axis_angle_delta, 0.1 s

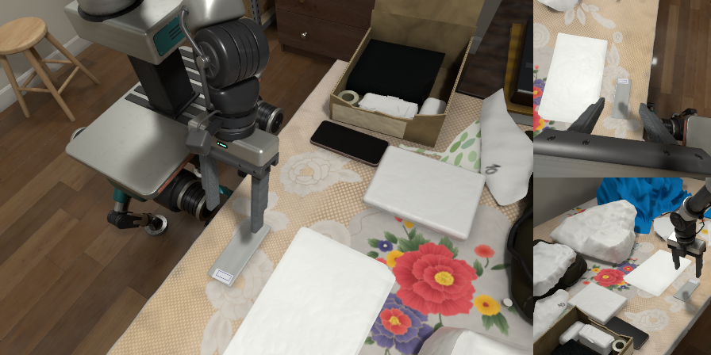R 293 511 868, 28 0 -96, 0 -100 0, 80. Camera 508 784 1404, -45 -39 -80, -53 84 -11

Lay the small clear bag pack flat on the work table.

done
